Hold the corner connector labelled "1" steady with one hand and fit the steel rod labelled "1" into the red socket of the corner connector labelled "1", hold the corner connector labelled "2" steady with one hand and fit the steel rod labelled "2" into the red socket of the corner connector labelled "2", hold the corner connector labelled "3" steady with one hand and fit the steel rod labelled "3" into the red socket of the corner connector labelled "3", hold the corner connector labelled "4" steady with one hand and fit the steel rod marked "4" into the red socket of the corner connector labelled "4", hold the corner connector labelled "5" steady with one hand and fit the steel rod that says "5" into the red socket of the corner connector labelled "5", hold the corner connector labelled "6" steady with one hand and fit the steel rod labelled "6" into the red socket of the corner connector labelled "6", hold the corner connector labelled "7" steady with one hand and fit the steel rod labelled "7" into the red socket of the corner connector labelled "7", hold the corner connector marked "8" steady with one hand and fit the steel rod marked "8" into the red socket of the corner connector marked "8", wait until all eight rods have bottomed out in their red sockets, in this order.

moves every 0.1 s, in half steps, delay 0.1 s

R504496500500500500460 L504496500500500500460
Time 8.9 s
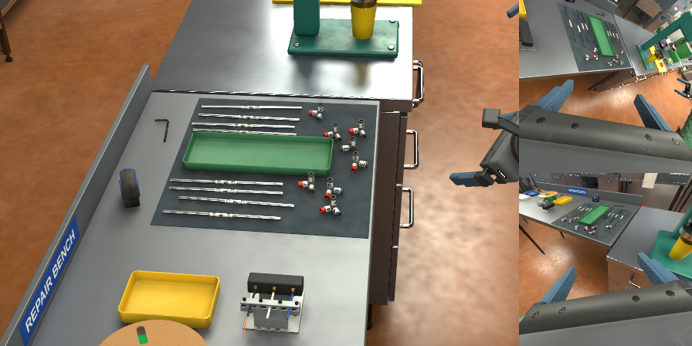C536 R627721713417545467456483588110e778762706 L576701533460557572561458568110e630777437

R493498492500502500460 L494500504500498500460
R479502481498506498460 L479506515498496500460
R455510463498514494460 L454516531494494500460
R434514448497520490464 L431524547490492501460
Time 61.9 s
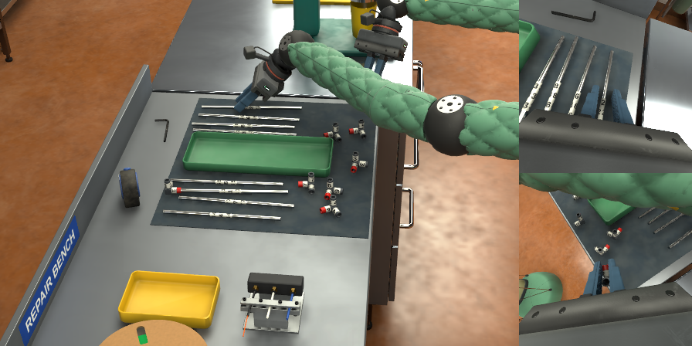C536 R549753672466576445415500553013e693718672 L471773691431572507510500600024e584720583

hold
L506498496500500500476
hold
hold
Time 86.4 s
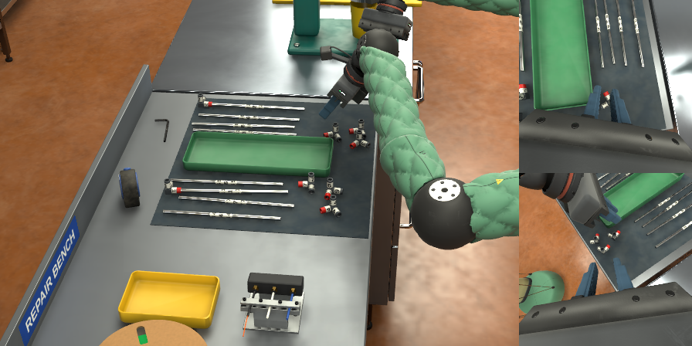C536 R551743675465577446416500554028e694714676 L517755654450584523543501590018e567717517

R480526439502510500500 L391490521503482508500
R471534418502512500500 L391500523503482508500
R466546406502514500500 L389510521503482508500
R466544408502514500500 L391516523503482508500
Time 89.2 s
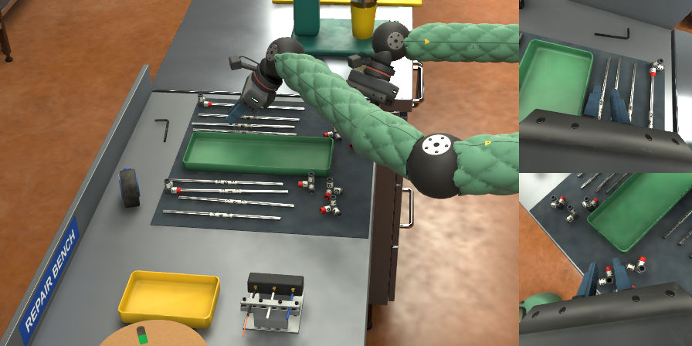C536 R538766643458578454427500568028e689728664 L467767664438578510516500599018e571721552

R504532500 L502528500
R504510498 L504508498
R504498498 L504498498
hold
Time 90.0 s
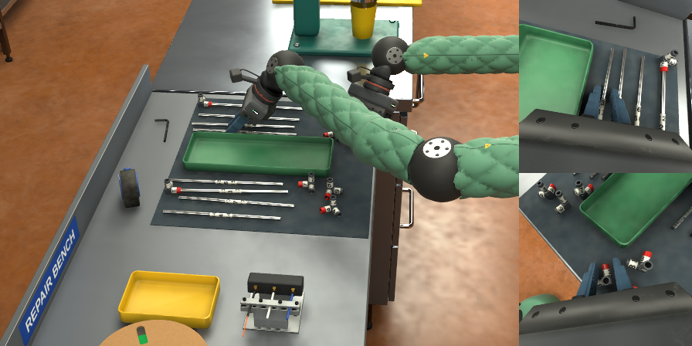C536 R538773643457578454427500569017e689731663 L467773665438577510516500599018e572723552

hold
L504498500500500500482
hold
hold
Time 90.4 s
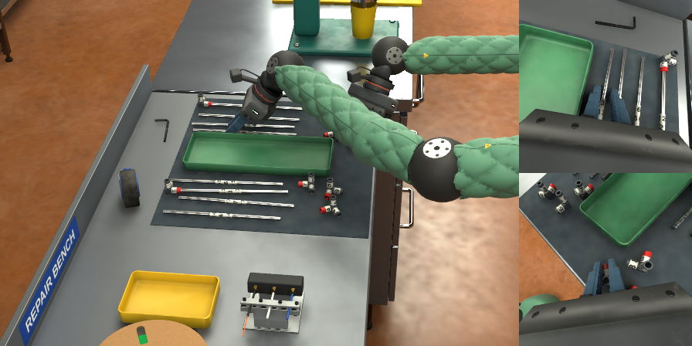C536 R538773643457578454427500569013e689730663 L467773664437577510515500599007e572723552

hold
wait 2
R504492500
R504478500
R506458502500498502500 L502494498
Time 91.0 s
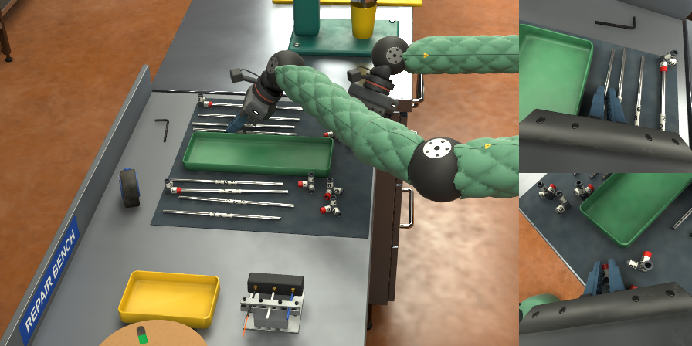C536 R538771643457578454427500569013e689730664 L467773665437577510516500599007e572723552

R512436505500492502500 L504478498
R521424509500482500500 L506458498500502500500
R529426510500472500500 L516432493500510500500
R533442512500468500500 L525422484500520500500
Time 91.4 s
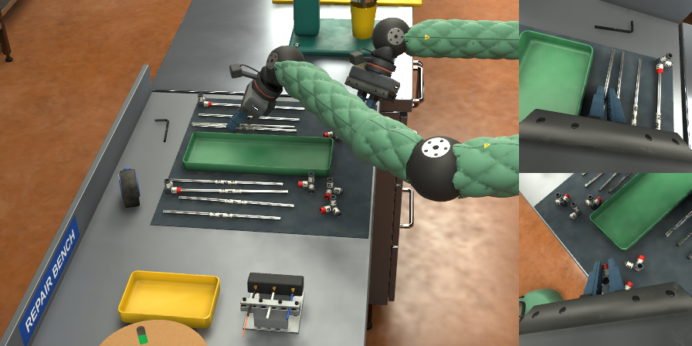C536 R541759645462578450420500560013e689724667 L468767664438577511518501598007e571721549

R531460512500470500500 L534436474500528500500
R525472510500476500500 L540458469500536500500e488494437
R516484507500486500500 L544476469500538498500e493498430
L546478469502540498500
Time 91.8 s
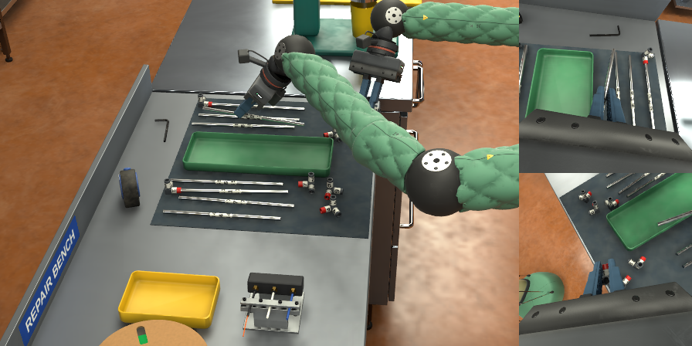C536 R545753647471578444411500546013e689720666 L475757658442577525540501592007e567717532

R506496502 L548482471500542498500
L548480469500542500500
L548482469500540500500
L548482469502540500500
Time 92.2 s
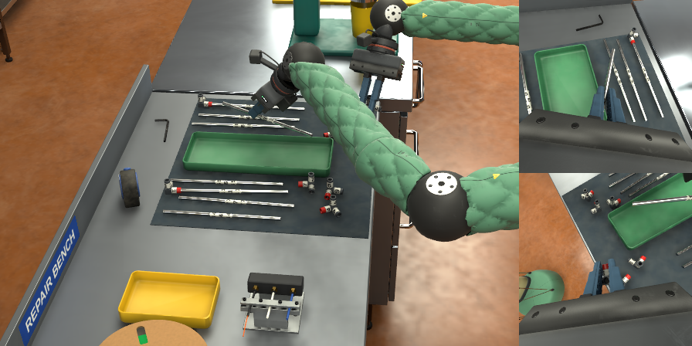C536 R545753648472578444411500545013e689720667 L485754652451577540564501576007e567716515

L550484469500540498500
L550486467500540498500
L550488467500542500500
L550488467500540500500
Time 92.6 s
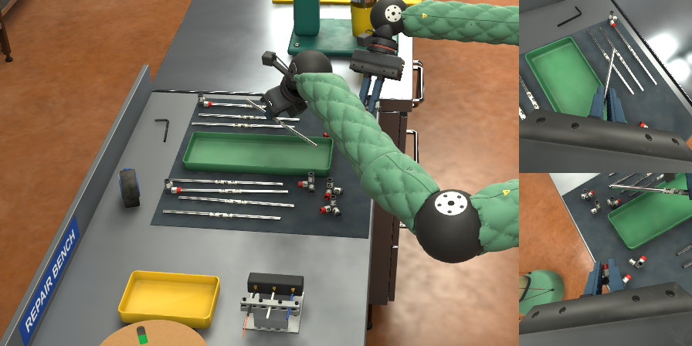C536 R545753648472578444411500545013e689720667 L494752645465577552583501555007e567715501

L552488467500540498500
L552492465500540498500
L552494463502542500500
L552494465502542500500
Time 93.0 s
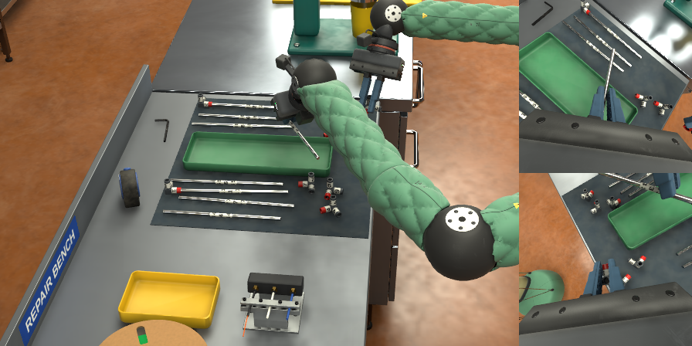C536 R545753648471578444411500545013e689720667 L504751638481577560595501530007e569714490

L552496465500540500500
L550496465500540498500
L550498463500540498500
L552500461500542500500
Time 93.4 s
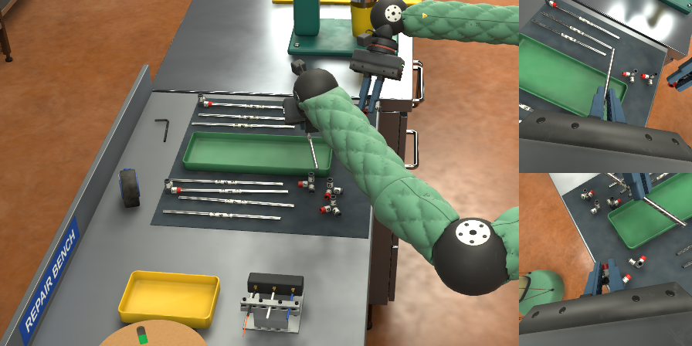C536 R545753648471578444411500545013e688720666 L514751631499577563600500502007e571713482

L550500463500540500500e503502490
L552500463500540500500e503500490
L554500462500542500500
L554500468500540498500
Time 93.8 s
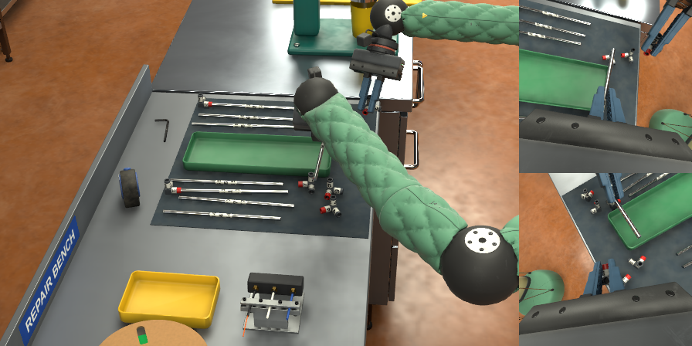C536 R545753648472578444411500545013e688720666 L524752623516577561596501474007e573711476

L549500485500534498500
L544500501500526500500
L537500516498516500500
L525496520
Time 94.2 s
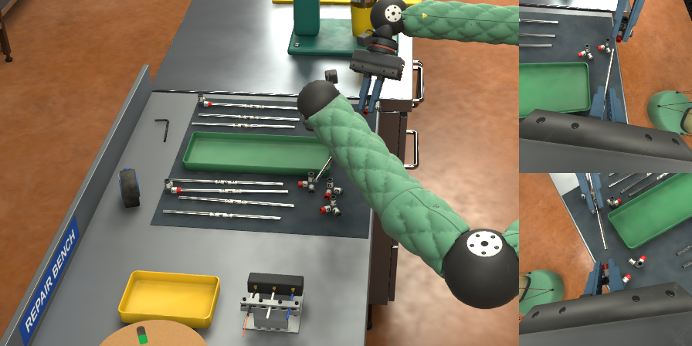C536 R545753648472578444411500545013e688719666 L532752622527577557590500457007e573712476

L515496517
hold
hold
R504496498
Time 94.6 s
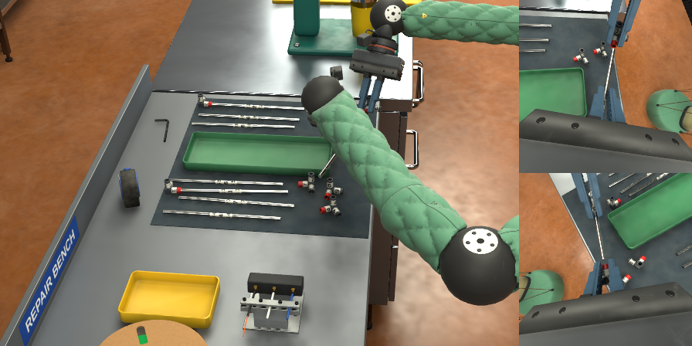C536 R545753648472578444411500545013e688719666 L534753625528578556590500456007e572713478

hold
hold
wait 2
L502494500
L504496504
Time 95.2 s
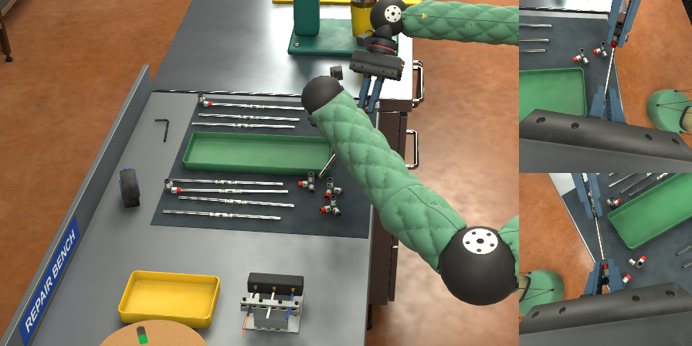C536 R545753648471578444411500545013e688720666 L534753625528578556590500456007e572713479

L505498508
L507498512
L507496512
R506494500 L507496512
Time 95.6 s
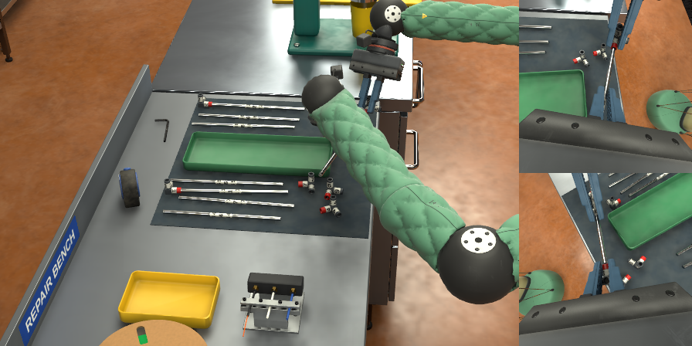C536 R545753647472578444411500545013e688719666 L535753627528578556590500456007e572714480

L507496510500502500500
L509494511
R504496498 L509496511
L509496511
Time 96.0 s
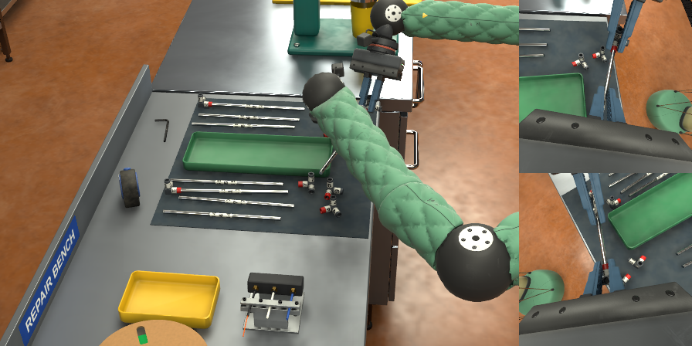C536 R546753648472578444411500545013e689719667 L535753629529578556589500455007e571714482

L509498511
L511496513502500500500
L513496515
L511496513
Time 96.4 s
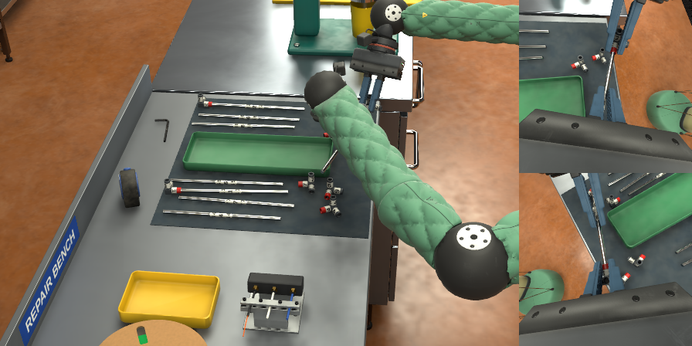C536 R546753648472578445411500545013e689719667 L536753631529578556589500455007e571715483

hold
hold
R506496498500500500500 L504496498500500500500
hold
hold
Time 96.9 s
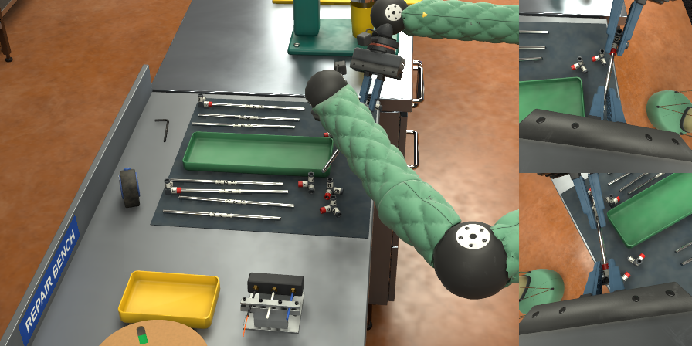C536 R546753649472579445411500545013e689719667 L536753631529578556589500455007e571715484

L502494500
hold
hold
L502494500502500500515
L502494500502500500513
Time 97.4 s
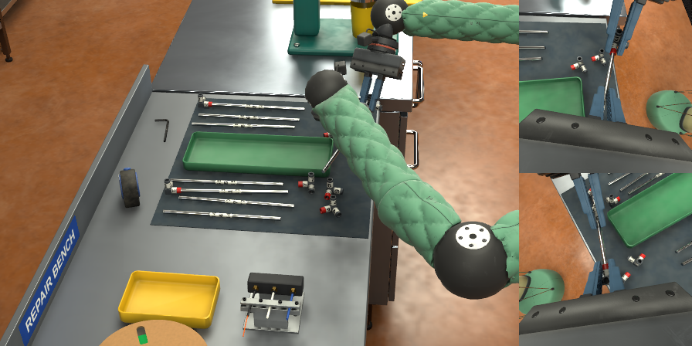C536 R546753649472579445411500546013e689719667 L537753631529578556589499455007e571715484

hold
R504494500
L504500498
L502506496
